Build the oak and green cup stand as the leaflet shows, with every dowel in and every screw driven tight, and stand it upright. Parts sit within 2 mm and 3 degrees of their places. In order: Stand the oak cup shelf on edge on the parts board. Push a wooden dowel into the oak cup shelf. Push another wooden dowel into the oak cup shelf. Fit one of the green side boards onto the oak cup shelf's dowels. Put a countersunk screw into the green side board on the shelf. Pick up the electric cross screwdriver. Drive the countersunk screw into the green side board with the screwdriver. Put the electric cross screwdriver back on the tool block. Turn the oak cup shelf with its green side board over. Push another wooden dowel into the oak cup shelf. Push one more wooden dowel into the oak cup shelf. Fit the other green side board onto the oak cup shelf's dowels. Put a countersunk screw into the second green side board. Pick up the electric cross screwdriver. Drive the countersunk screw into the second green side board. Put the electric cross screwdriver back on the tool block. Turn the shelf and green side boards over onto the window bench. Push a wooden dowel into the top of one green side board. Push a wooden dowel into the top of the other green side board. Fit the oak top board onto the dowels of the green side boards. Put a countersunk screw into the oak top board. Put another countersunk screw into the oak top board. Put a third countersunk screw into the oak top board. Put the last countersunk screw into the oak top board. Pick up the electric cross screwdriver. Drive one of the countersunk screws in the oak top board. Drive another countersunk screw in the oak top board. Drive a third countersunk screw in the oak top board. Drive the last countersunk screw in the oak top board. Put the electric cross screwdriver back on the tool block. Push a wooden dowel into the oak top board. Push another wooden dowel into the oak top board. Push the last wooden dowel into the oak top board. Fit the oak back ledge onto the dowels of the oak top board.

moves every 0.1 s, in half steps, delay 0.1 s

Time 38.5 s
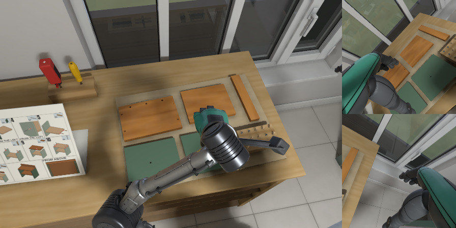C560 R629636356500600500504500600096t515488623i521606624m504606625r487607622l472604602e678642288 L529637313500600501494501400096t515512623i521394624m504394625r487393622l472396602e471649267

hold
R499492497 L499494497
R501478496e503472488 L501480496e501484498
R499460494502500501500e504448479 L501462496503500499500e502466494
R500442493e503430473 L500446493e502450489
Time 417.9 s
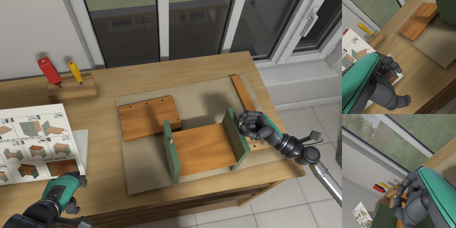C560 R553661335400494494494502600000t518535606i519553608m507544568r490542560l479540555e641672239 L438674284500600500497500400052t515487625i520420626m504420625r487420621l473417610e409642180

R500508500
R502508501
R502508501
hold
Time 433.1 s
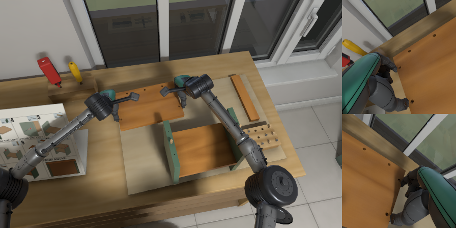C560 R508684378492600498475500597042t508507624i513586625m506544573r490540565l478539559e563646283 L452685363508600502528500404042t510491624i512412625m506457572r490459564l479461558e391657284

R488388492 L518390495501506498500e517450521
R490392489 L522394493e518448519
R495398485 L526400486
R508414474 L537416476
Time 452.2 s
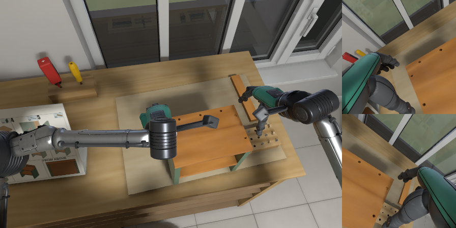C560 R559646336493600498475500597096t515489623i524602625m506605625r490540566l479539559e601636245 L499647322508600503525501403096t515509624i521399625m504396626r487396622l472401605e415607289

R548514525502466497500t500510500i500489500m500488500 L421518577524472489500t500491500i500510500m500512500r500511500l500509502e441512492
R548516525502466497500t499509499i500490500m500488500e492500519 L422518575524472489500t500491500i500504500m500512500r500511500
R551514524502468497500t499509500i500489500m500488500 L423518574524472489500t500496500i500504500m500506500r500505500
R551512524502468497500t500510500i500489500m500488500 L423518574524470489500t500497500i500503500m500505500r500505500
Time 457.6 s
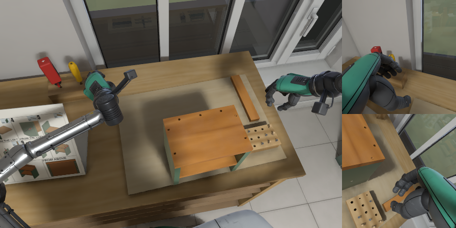C560 R583654349500600500425500566016t515531624i524562625m506563625r490540566l479539559e632639265 L451657371510582557577529444054t515488624i521419626m504418626r487418622l472416610e400624274

R462500492 L462498489 B506483498
R463500495 L462500489 B505484498
R464500496 L463500490500498500500 B505484498
R463498495 L463500490 B505485499
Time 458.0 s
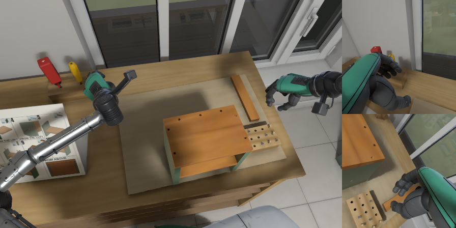C560 R583654350500600500425500567016t515531624i524562625m506563625r490540566l479539559e638640268 L451657371510582557577529444054t515488624i521419626m504418626r487418622l472416610e403627269

R466498494502498501500 L466498490 B505485499
R467500495 L468500491 B505486498
R468500494 L468500491 B505486498
R470498495 L469500492 B504487498
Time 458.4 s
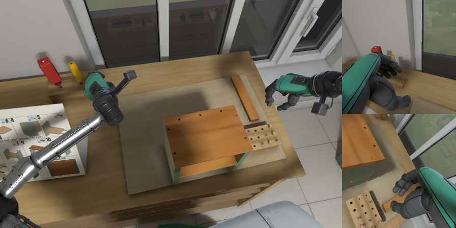C560 R583654350500600500425500566016t515531624i524562625m506563625r490540566l479539559e644640271 L451657371510582557577530444054t515488624i521419626m504418626r487418622l472416610e406629266

R470498495 L469500492 B504487499
R473498494 L472498491 B504488499
R474500495e495494508 L474500492500498500500 B504488499
R476500496e495494508 L476502494 B503489498
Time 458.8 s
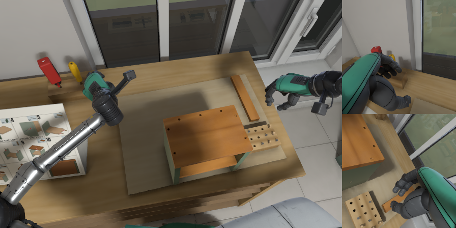C560 R583653350500600500425500567016t515531624i524562625m506563625r490540566l479539559e648640274 L450657371510582557577530444054t515488624i521419626m504418626r487418622l472416610e410631262

R476498496500498500500e495496508 L478500493 B503490499
R479500496 L480498494 B503491499
R479500496 L480498494 B503492499
R485498497 L482500495 B502493499
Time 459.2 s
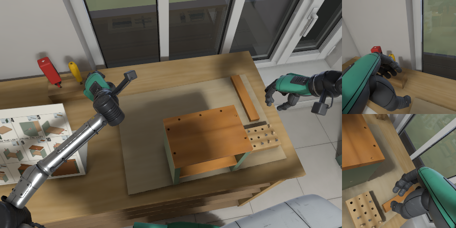C560 R583654350500600500425500566016t515531624i524562625m506563625r490540566l479539559e651640276 L451657371510582557577530444054t515488624i521419626m504418626r487418622l472416610e413632260

R487498498 L485500497 B502494499
R488498497 L486498496 B502494499
R489500498 L491498496 B501495500
R491500499 L492500497 B501496500
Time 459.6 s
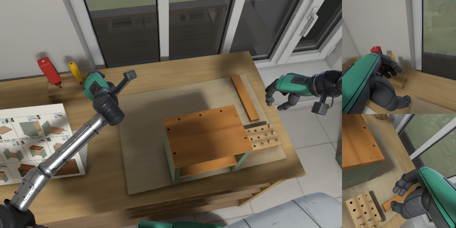C560 R583653350500600500425500566016t515531624i524562625m506563625r490540566l479539559e653639278 L450657371510582557577530444054t515488624i521419626m504418626r487418622l472416610e416633259

R492500497 L494500498
L494500498 B501499500
R497500501
hold
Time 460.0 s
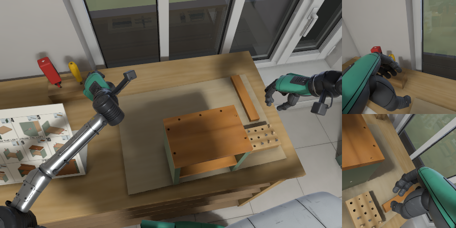C560 R582654350500600500425500566016t515531624i524562625m506563625r490540566l479539559e654640278 L450657371510582557577530444054t515488624i521419626m504418626r487418622l472416610e416633258

hold
hold
R496540499 L486502510511488495500
R492582502 L473506523521474490500
R489606502 L467510529527468489500
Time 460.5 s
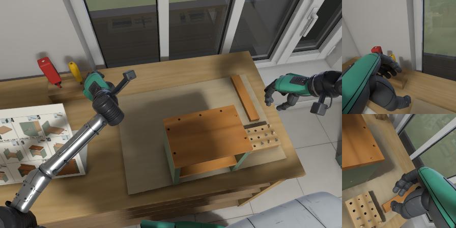C560 R582656350500600501425500566016t515531624i524562625m506563625r490540566l479539559e654641278 L449657372510580559579530447054t515488624i521419626m504418626r487418622l472416610e416633258

R489604502 L467508529527466489500
R489604502 L467508529527466489500
R489602502e499530490 L468508527527468489500
R489602502 L465508525528468490500
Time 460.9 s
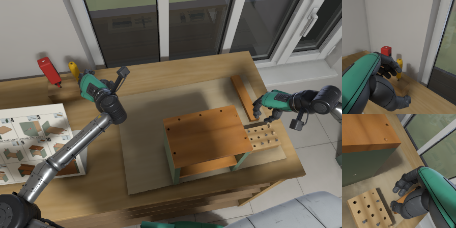C560 R580678351500600500425500566016t515531624i524562625m506563625r490540566l479539559e655649275 L442659379500567574591530473054t515488624i521419626m504418626r487418622l472416610e418633264

R492594502 L461508520528468490500
R494560501 L457510515527468489500
R497522501 L453508513528468487500
L448506506528466487500
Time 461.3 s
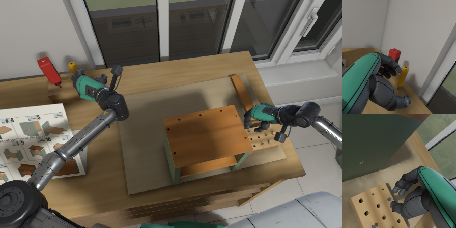C560 R578696351500600500425500566016t515531624i524562625m506563625r490540566l479539559e654655274 L435660383489553584596526496054t515488624i521419626m504418626r487418622l472416610e420633270

L442506500527468489500
L449504498523472491500
L456504498517476492500e504522508
L462502496517480492500e502540501
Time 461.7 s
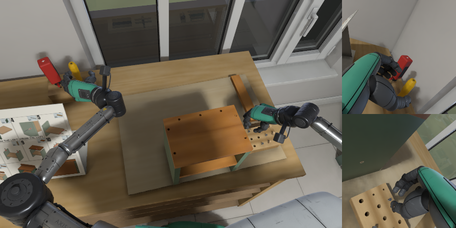C560 R578697351500600500425500566016t515531624i524562625m506563625r490540566l479539559e654655274 L422661384472537589596514525054t515488624i521419626m504418626r487418622l472416610e422635274

L460504495516480494500e504556501
L457502496519480493500e508562503
L456502498517480492500e512562503
L469502496512486496500e509544501
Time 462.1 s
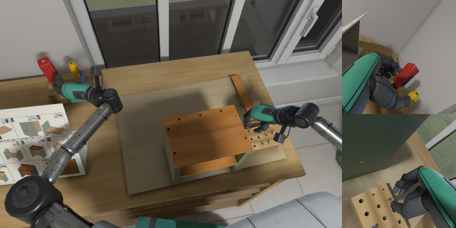C560 R578696351500600500425500566016t515531624i524562625m506563625r490540566l479539559e654655274 L413662384461528588592505540054t515488624i521419626m504418626r487418622l472416610e423645275

L485500497506492499500
L498498499
hold
hold
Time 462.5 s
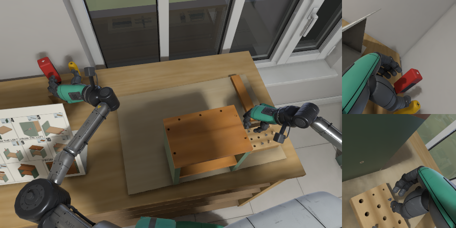C560 R578697351500600500425500566016t515531624i524562625m506563625r490540566l479539559e654655274 L409662383455524586589500546054t515488624i521419626m504418626r487418622l472416610e425651275

hold
R500516500
R500532500
R501538498
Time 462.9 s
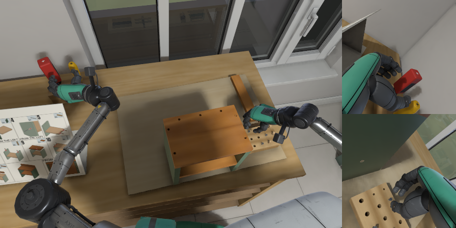C560 R578699351500600500425500566016t515531624i524562625m506563625r490540566l479539559e654656274 L409662383455524586589500546054t515488624i521419626m504418626r487418622l472416610e425650275

R499530497
R498516499
R500506500
hold
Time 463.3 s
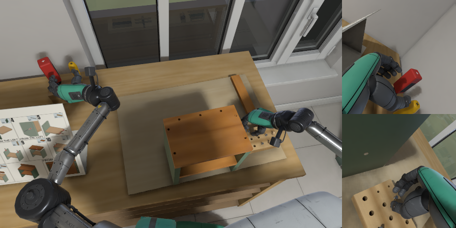C560 R578704351500600500425500566016t515531624i524562625m506563625r490540566l479539559e654658273 L409662383455524586589500546054t515488624i521419626m504418626r487418622l472416610e425651275

Rt500503500i500498500m500497500
Rt500505500i500496500m500495500
Rt500505500i500496500m500495500
Rt500505500i500496500m500495500
Rt500504500i500496500m500495500
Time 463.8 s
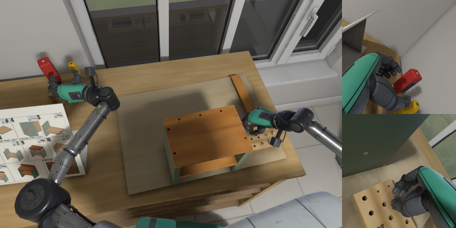C560 R578704351500600500425500566008t515535624i524559625m506559626r490540566l479539559e654658273 L409662383455524586589500546054t515488624i521419626m504418626r487418622l472416610e425650275

Rt500504500i500496500m500495500
Rt500505500i500495500m500495500
Rt499500500
Rt500501499i500500499m500500499r500500499
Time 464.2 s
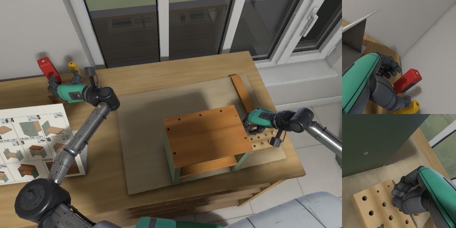C560 R578704351500600500425500566000t515539625i524555626m506553626r490540566l479539559e654658273 L409662383455524586589500546054t515488624i521419626m504418626r487418622l472416610e425650275

hold
R500498500r500500498l500500499
hold
R500494500m500499500
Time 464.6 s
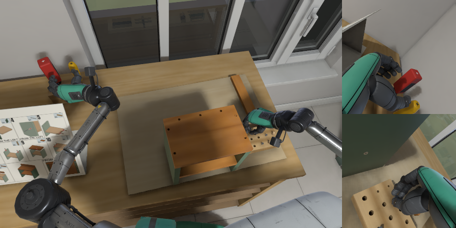C560 R578704351500600500425500566001t515539624i524555625m506554625r490540565l479539559e654658273 L409662383455524586589500546054t515488624i521419626m504418626r487418622l472416610e425650275

R498486499
R498476499
R501470498
R501468498
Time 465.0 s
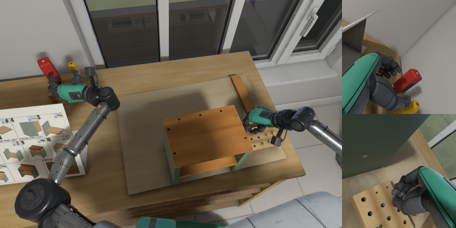C560 R578702351500600500425500566001t515539624i524555625m506553625r490540564l479539558e654657274 L409662383455524586589500546054t515488624i521419626m504418626r487418622l472416610e425650275

R500468500
R500472500
R500482500
hold
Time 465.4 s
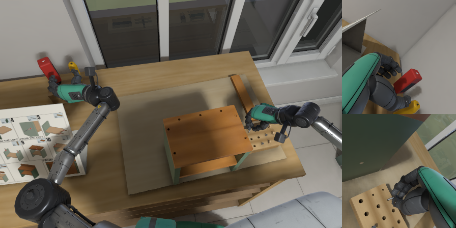C560 R578695351500600500425500566001t515539624i524555625m506553625r490540564l479539558e654655274 L409662383455524586589500546054t515488624i521419626m504418626r487418622l472416610e425650275

hold
hold
R497470501e500482507
R496436499
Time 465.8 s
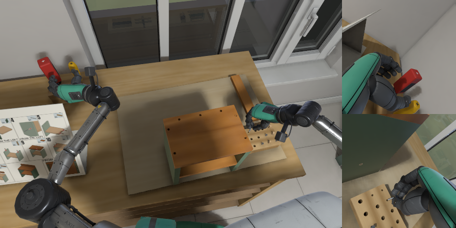C560 R578694351500600500425500566001t515539624i524555625m506553625r490540564l479539558e654655274 L409662383455524586589500546054t515488624i521419626m504418626r487418622l472416610e425651275

R486412496
R474404492
R468396491
R467394492
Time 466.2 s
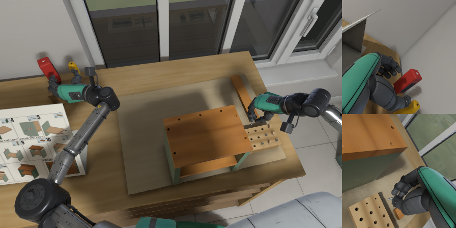C560 R575678350500600501425500566001t515539624i524555625m506553625r490540564l479539558e653649278 L409662383455524586589500546054t515488624i521419626m504418626r487418622l472416610e425650275

R465394491
R463394490e473452535
R457402489
R449414486
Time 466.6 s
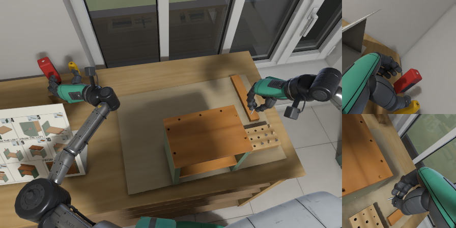C560 R567653348500600500425500566000t515539624i524555625m506553625r490540564l479539558e648641285 L409662383455524586589500546054t515488624i521419626m504418626r487418622l472416610e425651275

R437434483
R426450482
R413470479
R403484477
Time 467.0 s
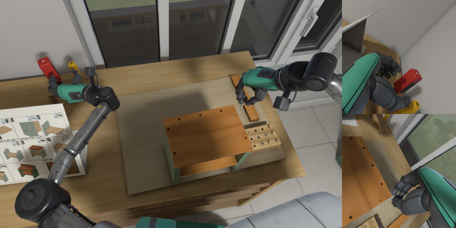C560 R553640344500600500425500566000t515539624i524555625m506553625r490540564l479539558e639633292 L409662383455524586589500546054t515488624i521419626m504418626r487418622l472416610e425651275

R397496475e436476532
R392502475e434476528
R391502474
R389502473
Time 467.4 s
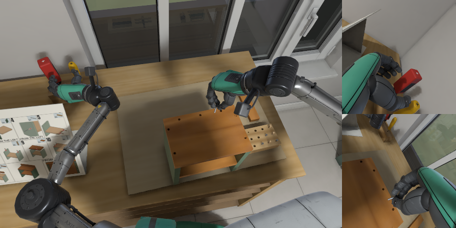C560 R531640339501600500425500566001t515539624i524555625m506553625r490540564l479539558e625628299 L409662383455524586589500546054t515488624i521419626m504418626r487418622l472416610e425650275

R391504474
R393502473
R404508475
R418514480
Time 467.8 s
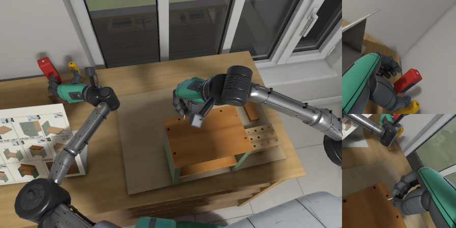C560 R508641333501600500425501566001t515539624i524555625m506553625r490540564l479539558e607624303 L409662383455524586589500546054t515488624i521419626m504418626r487418622l472416610e425650275

R448528488
R478536493e492510502
R497528498
hold
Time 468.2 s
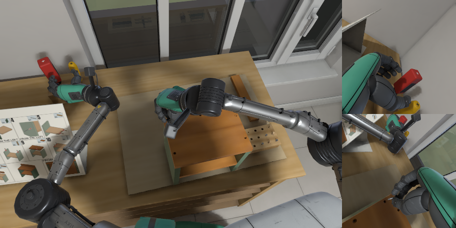C560 R499647331501600500425500566001t515539624i524555625m506553625r490540564l479539558e598625304 L409662383455524586589500546054t515488624i521419626m504418626r487418622l472416610e425650275

hold
hold
R501506498
R503512499
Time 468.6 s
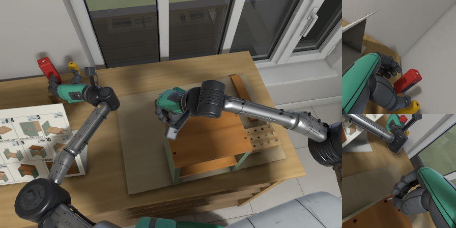C560 R499647331500600500425500566001t515539624i524555625m506553625r490540564l479539558e598625304 L409662383455524586589500546054t515488624i521419626m504418626r487418622l472416610e425650275

R504514501
R503512499
R501512498
R501510498
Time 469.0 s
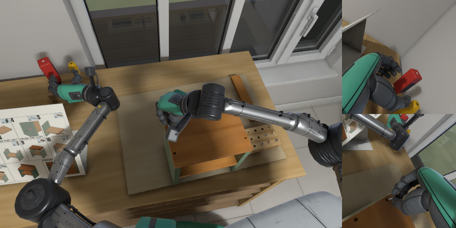C560 R500650331500600500425500566001t515539624i524555625m506553625r490540564l479539558e599627304 L409662383455524586589500546054t515488624i521419626m504418626r487418622l472416610e425650275

R501510498
R500508500
hold
hold
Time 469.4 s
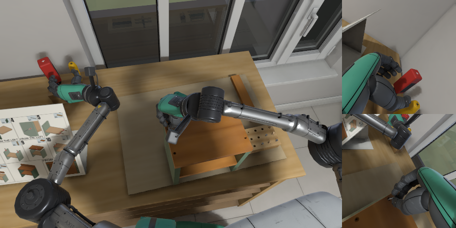C560 R500652331500600500425500566001t515539624i524555625m506553625r490540564l479539558e600628304 L409662383455524586589500546054t515488624i521419626m504418626r487418622l472416610e425650275

R499500497
hold
hold
R501506498
R501512498
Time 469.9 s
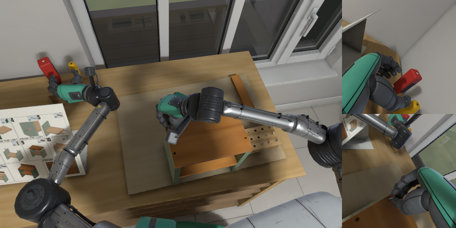C560 R500652330500600500425500566001t515539624i524555625m506553625r490540564l479539558e600628304 L409662383455524586589500546054t515488624i521419626m504418626r487418622l472416610e425650275

R499516497
R499514497
hold
Rt500499500i500501500m500501500
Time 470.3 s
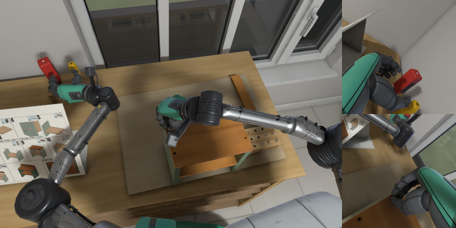C560 R499655330500600500425500566001t515539624i524555625m506553625r490540564l479539558e600630304 L409662383455524586589500546054t515488624i521419626m504418626r487418622l472416610e425650275

R500500500t500498500i500502500m500502500
Rt500497500i500503500m500503500
Rt500497500i500503500m500503500
Rt500495500i500505500m500507500r500500501
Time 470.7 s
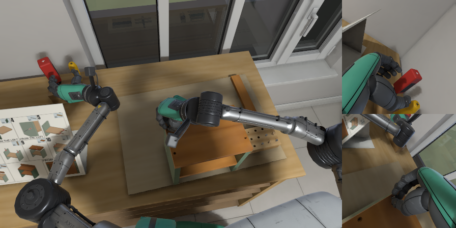C560 R499656330500600500425500566004t515537624i524557625m506555625r490540564l479539558e600630304 L409662383455524586589500546054t515488624i521419626m504418626r487418622l472416610e425650275

Rl500500501
Rt500497500
Rt500498500i500501501
R503496499r500500501
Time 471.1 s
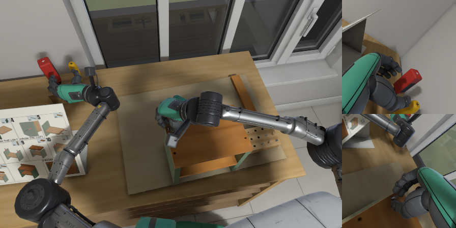C560 R499656330500600500425500566014t515532624i524562625m506562625r490540565l479539559e600630304 L409662383455524586589500546054t515488624i521419626m504418626r487418622l472416610e425650275

R509480501
R524462504
R558468507
R591482512e580504491
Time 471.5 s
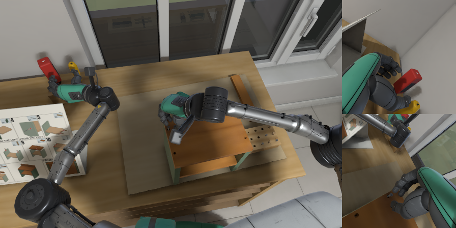C560 R503651331500600500425500566015t515531624i524562626m506562625r490540566l479539559e602628304 L409662383455524586589500546054t515488624i521419626m504418626r487418622l472416610e425650275

R610494515e595508483
R614496515
R615496514
R615498514498500499500
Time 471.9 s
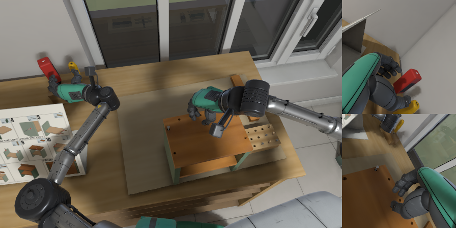C560 R525649334500600501425499566015t515531624i524562626m506562625r490540566l479539559e620630301 L409662383455524586589500546054t515488624i521419626m504418626r487418622l472416610e425650275

R613498514
R613500514
R611502513
R607508513e567512448
